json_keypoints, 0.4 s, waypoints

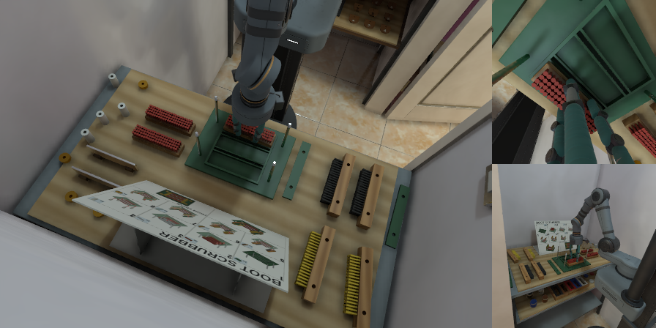R 448 86 66, -11 -4 -99, 99 -1 -11, 46. Base. Camera 887 205 838, -40 -11 -91, -37 93 5
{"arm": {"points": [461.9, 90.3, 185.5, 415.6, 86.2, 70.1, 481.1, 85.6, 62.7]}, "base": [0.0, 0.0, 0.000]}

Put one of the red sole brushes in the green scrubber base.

{"arm": {"points": [448.4, 86.3, 180.8, 418.0, 85.5, 61.4, 473.8, 85.3, 60.3]}, "base": [0.0, 0.3, 0.000]}
